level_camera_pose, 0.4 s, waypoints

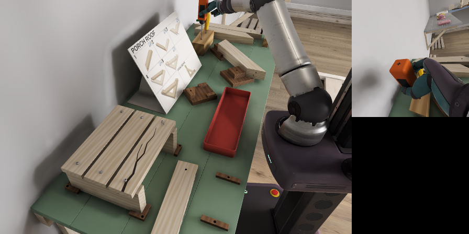R 142 504 1352, -75 58 32, 38 -2 92, 36, tips 18 18 125, 24 69 125, 7 70 125, -10 43 56, -22 41 51. Base. Camera 721, 0 67 74, 100 0 0
R535626588425558532538498592036t500500500i500500500m500500500r500500500l500500500 B500500500

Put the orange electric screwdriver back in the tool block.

R536627588425558533538497592021t503533490i498485496m499485494
